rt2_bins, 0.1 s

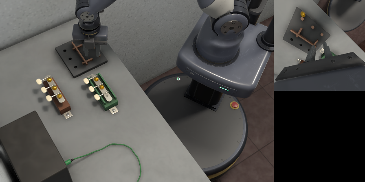R 280 -370 71, 0 0 -100, -45 89 0, 28. Camera 904 104 1116, -46 -22 -86, -48 88 4

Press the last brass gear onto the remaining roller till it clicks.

0 120 121 126 129 127 113 190
